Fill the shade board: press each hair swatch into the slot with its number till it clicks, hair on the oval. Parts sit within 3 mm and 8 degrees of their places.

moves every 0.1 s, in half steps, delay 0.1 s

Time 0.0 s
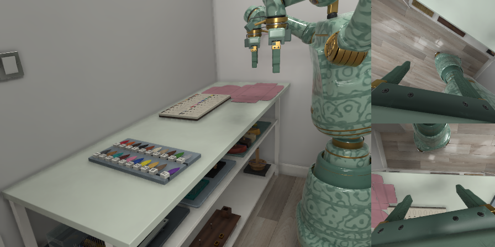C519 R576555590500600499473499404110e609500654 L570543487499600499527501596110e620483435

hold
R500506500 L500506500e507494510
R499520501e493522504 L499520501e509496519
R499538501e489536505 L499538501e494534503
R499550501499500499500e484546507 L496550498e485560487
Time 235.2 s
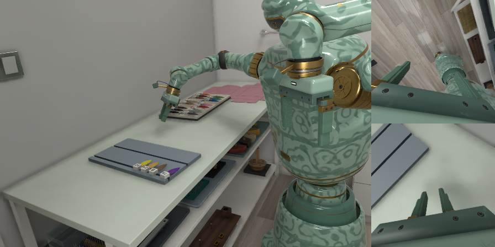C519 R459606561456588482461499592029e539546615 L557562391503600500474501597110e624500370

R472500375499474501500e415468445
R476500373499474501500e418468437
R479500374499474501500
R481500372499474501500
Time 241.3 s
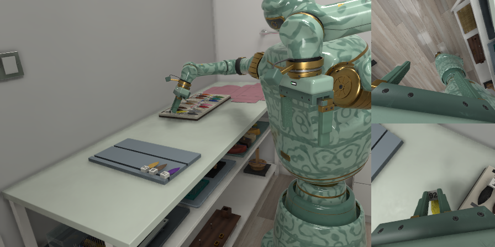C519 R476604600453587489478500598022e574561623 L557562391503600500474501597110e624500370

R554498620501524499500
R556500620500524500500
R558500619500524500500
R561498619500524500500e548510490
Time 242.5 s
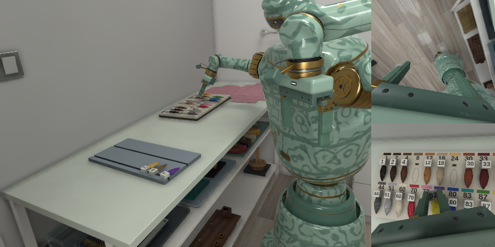C519 R516603672454588513529500596022e597563619 L557562391503600500474501597110e624500370

R578498608501524501500e487488507
R578498605501524499500e474484511
R571502598501524499500
R561508585503520500500
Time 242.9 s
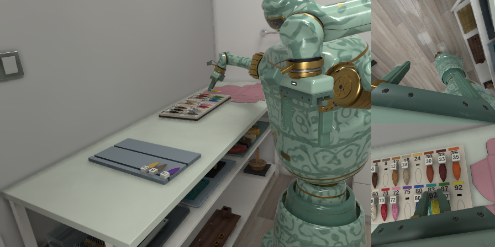C519 R533602694457588521545501590022e592560621 L557562391503600500474501597110e624500370

R540518556503514500500
R518522527
R504516510
hold
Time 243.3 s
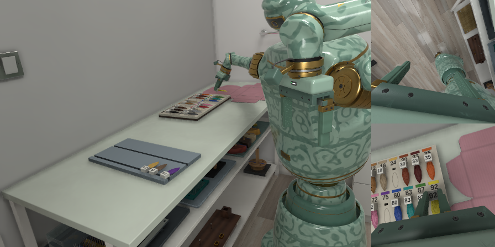C519 R540606704459588525552500586022e587560622 L557562391503600500474501597110e624500370

hold
hold
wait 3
R501506499
R501512499501502499500
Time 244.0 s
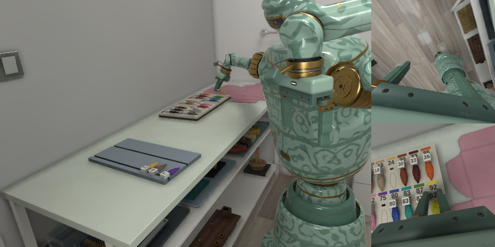C519 R540607704459588525552500586022e587560622 L557562391503600500474501597110e624500370

R501514499
R500512500500500497500
R501506499
hold
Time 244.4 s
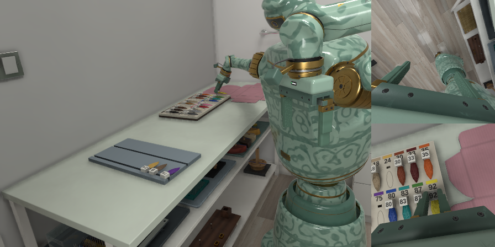C519 R540609704460588526552499585022e587561622 L557562391503600500474501597110e624500370

hold
hold
R500500500
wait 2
R500502500
R500506500503500500500
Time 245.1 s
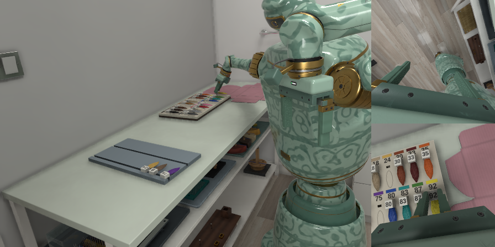C519 R541610704460588526552499585022e587561622 L557562391503600500474501597110e624500370

R500510500
R500512500
R500512500
R500514500
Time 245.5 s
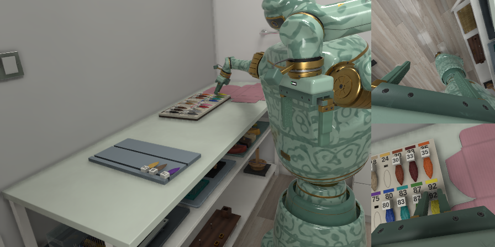C519 R541612703460588527552498585022e588563621 L557562391503600500474501597110e624500370

R499520501
R499522501
R499528501
R499536501
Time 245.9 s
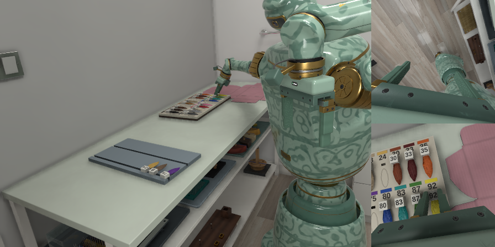C519 R541613704461588527552497585022e586563621 L557562390503600500474501597110e624500370

R500538500
hold
hold
R500526500
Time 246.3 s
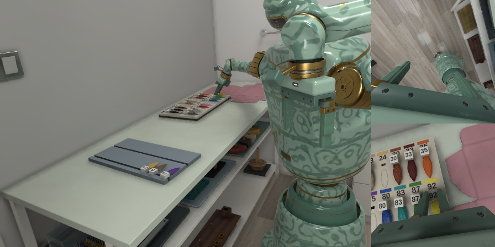C519 R541614704460587528552497585022e587564621 L557563390503600500474501597110e624500370

R500516500
R500506500
R499496499
R499494499
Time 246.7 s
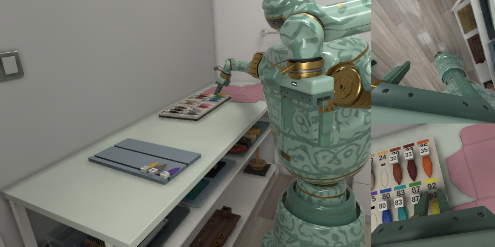C519 R541614704460588527552497585022e588563621 L557562391503600500474501597110e624500370

Re494502500
hold
hold
R499494499497498500510
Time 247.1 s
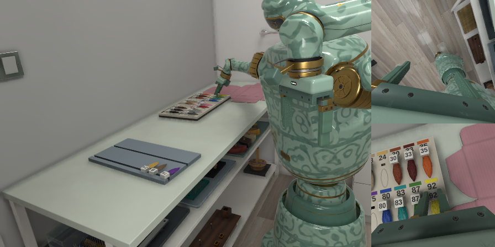C519 R541614704460588527552497585022e588564621 L557562391503600500474501597110e624500370

R499494499497498500507
R501494499
R501484499
R497470497
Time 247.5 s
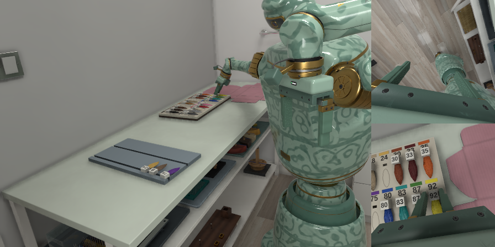C519 R540612704460588526551498586029e587563621 L557562391503600500474501597110e624500370

R486456480500496500500
R467452457500490500500
R445468428501484501500
R426488408501478501500e534516490
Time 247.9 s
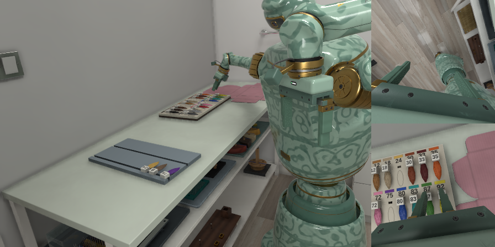C519 R533603695458588524546497589029e594560620 L557562391503600500474501597110e624500370

R419500397500474500500e519524491
R418504393500474500500
R419504392499474501500
R421502390499474501500
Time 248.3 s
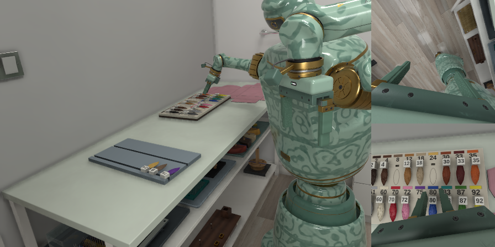C519 R516604673455588517529497596029e597564619 L557562391503600500474501597110e624500370

R425502389499474501500e487508504
R428502386500474500500e483508505
R429500385500474500500e474504505
R434500384497474500500e470504506
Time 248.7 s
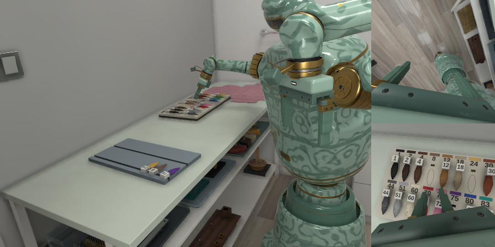C519 R501604650452588509511496599029e594565620 L557562391503600500474501597110e624500370

R437500381497474500500e466500508
R439500381499476501500e460500507
R442500378500476500500e456494509
R445500378500474500500e447492509
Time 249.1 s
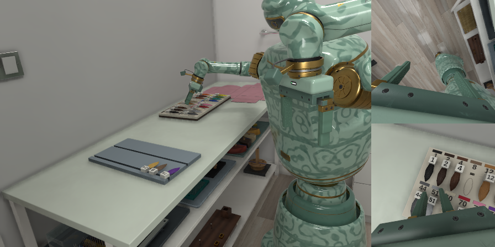C519 R488605625452588499494497600029e586564621 L557562391503600500474501597110e624500370

R448500378499474501500e445486508
R452500377499476501500e436484505
R456500376499476499500e429480504
R458498374500476500500e424474501
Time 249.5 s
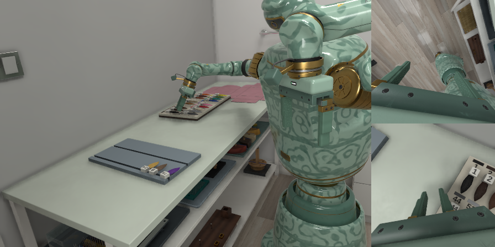C519 R477605598453588490476498597029e572561623 L557562391503600500474501597110e624500370

R459500373499476501500e419468497
R462498373499476501500e411458491
R465500373500476500500e407454483
R468500373500478500500
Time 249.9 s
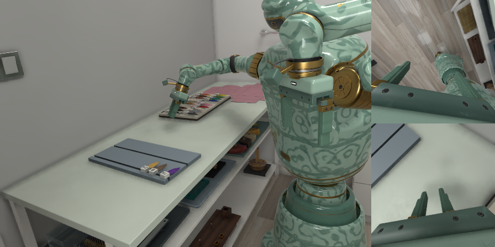C519 R469606572456588482460498591029e554553621 L557562391503600500474501597110e624500370

R471498371499478501500
R475498369497478500500e399450455
R476498371499478501500e401454442
R476498371499478501500
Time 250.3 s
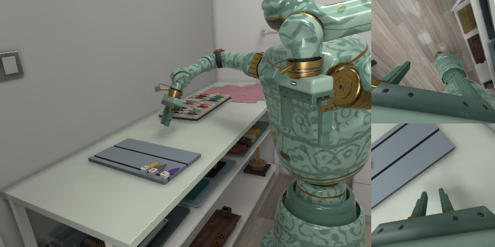C519 R464606544459588475446499584029e533543611 L557562391503600500474501597110e624500370

R479500371500478500500
R481498369500478500500
R482498368499478501500
R484498367499478501500e426486402
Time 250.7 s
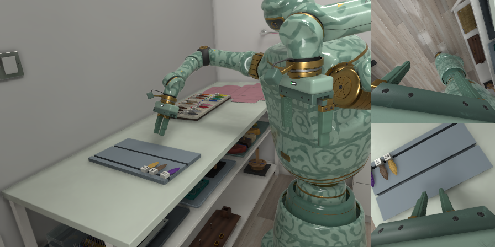C519 R460606517464588469433499574029e515538594 L557562391503600500474501597110e624500371

R484498367499478501500e436486401
R485498368499478501500e445492398
R488498377499480501500
R489496389499482501500
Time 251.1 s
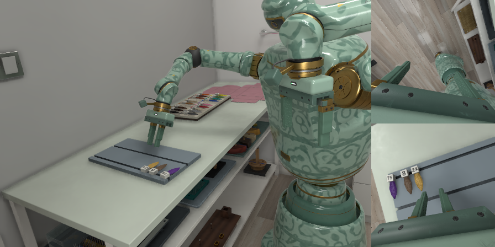C519 R457607489470588464422499563029e502536573 L557562391503600500474501597110e624500370

R492496419499488501500
R493498449499492501500
R495496477
hold
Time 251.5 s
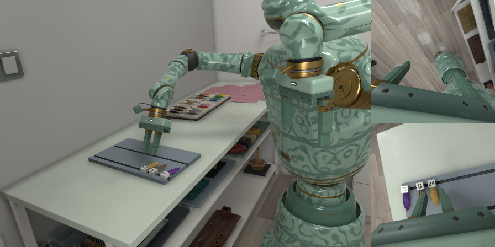C519 R456607477472588461418499558029e499538562 L557562391503600500474501597110e624500370

R500498500
hold
hold
hold
R500498500
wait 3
R495504491
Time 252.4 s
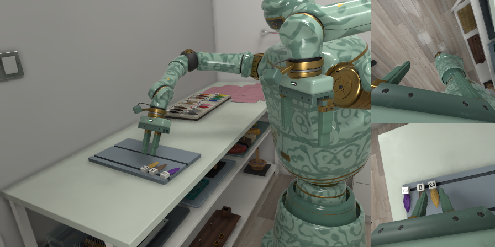C519 R456606477472588461418499558029e499538562 L557562391503600500474501597110e624500370

R488512481
R481522471499500499500
R480528467
R486532477
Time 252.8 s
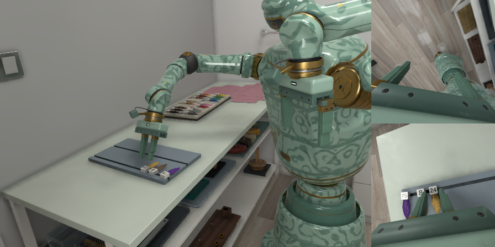C519 R452611472473588461418500558029e497541556 L557562391503600500474501597110e624500370

R495532491
R500526500
R500520503
R500510500
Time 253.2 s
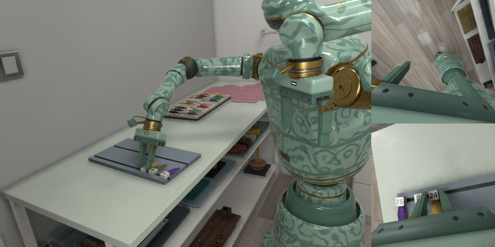C519 R452617471472588461418500558029e497545554 L557562391503600500474501597110e624500370

R500502500
hold
hold
R501500501500500500471
hold
